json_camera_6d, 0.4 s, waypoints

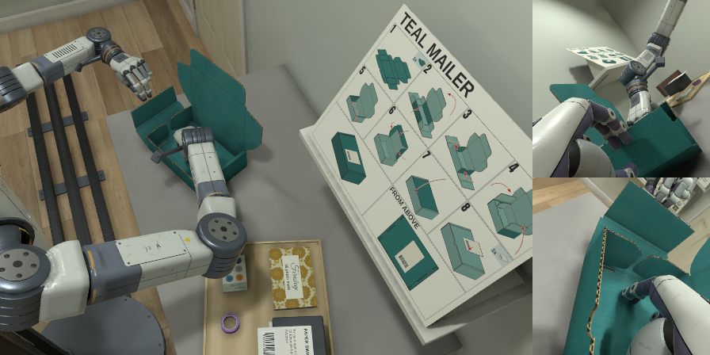R -220 -57 1337, 0 53 85, -42 -77 48, 96, tips 15 -13 122, 24 105 125, 6 105 125, -10 40 66, -22 39 59. L -352 -233 1357, 53 81 27, -48 1 88, 24, tips 16 -29 123, 23 -68 125, 6 -68 125, -10 -40 65, -21 -39 59. Base. Camera 1096, 0 -55 -83
{"right": {"position": [-0.220, -0.057, 1.337], "rotation": [-0.906, 0.358, -0.225, -0.423, -0.771, 0.476], "gripper": 0.096, "thumb": [0.015, -0.013, 0.122], "index": [0.024, 0.105, 0.125], "middle": [0.006, 0.105, 0.125], "ring": [-0.010, 0.040, 0.066], "little": [-0.022, 0.039, 0.059]}, "left": {"position": [-0.352, -0.233, 1.357], "rotation": [-0.705, 0.592, -0.391, -0.476, 0.013, 0.879], "gripper": 0.024, "thumb": [0.016, -0.029, 0.123], "index": [0.023, -0.068, 0.125], "middle": [0.006, -0.068, 0.125], "ring": [-0.010, -0.040, 0.065], "little": [-0.021, -0.039, 0.059]}, "base": [0.000, 0.000, 0.000]}

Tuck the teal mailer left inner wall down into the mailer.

{"right": {"position": [-0.220, -0.045, 1.347], "rotation": [-0.907, 0.350, -0.236, -0.422, -0.758, 0.497], "gripper": 0.089, "thumb": [0.014, -0.008, 0.123], "index": [0.024, 0.106, 0.125], "middle": [0.007, 0.092, 0.128], "ring": [-0.010, 0.041, 0.065], "little": [-0.021, 0.039, 0.059]}, "left": {"position": [-0.354, -0.225, 1.376], "rotation": [-0.706, 0.589, -0.392, -0.469, 0.025, 0.883], "gripper": 0.032, "thumb": [0.015, -0.024, 0.124], "index": [0.024, -0.070, 0.125], "middle": [0.006, -0.071, 0.126], "ring": [-0.010, -0.040, 0.066], "little": [-0.021, -0.039, 0.059]}, "base": [0.000, -0.001, 0.000]}
